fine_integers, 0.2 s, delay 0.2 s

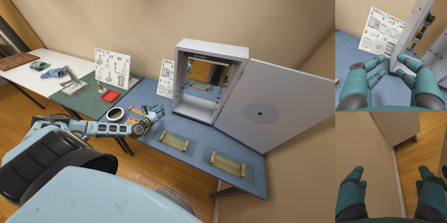R -76 -239 616, -89 -22 -40, -1 89 -46, 112, tips 19 -66 131, 19 66 131, -19 66 131, -19 -66 131. L 510 324 957, 99 2 -14, 7 -93 35, 22, tips 19 19 131, 19 -19 131, -19 -19 131, -19 19 131. Base. Camera 118 40 1479, 56 33 -76, 50 -87 0
-7624,-23851,61625,-2876,-19984,4959,11170,1857,-6585,13115,1857,6573,13120,-1857,6573,13120,-1857,-6570,13121,50966,32367,95672,21750,4275,18978,2173,1864,1920,13061,1857,-1873,13077,-1857,-1881,13101,-1857,1924,13082,0,0,0

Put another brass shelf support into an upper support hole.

-7612,-23859,61620,-2876,-19999,4957,11170,1857,-6583,13116,1857,6567,13122,-1857,6567,13122,-1857,-6567,13123,44017,40478,89872,23930,1729,20310,2208,1865,1924,13058,1857,-1952,13031,-1857,-1892,13096,-1857,1935,13087,1,-1,-2
